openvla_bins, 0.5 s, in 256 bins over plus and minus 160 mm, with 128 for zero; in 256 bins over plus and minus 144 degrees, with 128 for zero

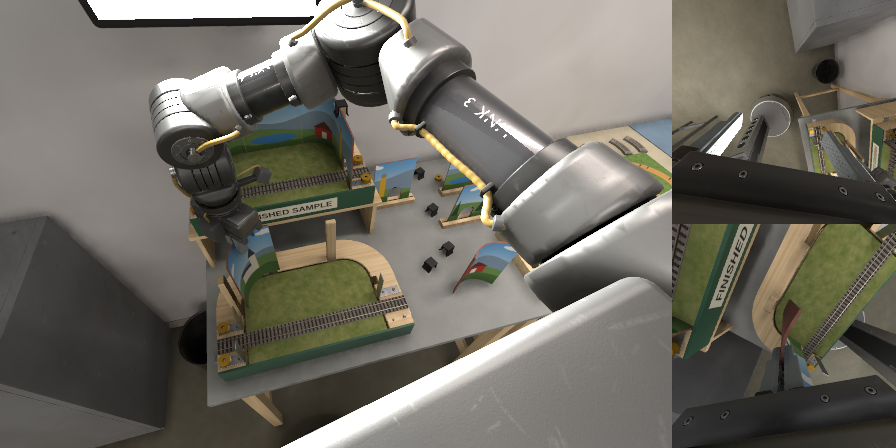R -186 43 625, 0 62 79, 85 41 -32, 4. L -478 146 229, 0 61 79, 21 -77 60, 110. Base. Head -23 52. Camera 768, 0 -62 -79

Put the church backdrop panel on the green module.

115 138 152 128 128 128 0 128 128 128 128 128 128 255 128 128 128 128 128
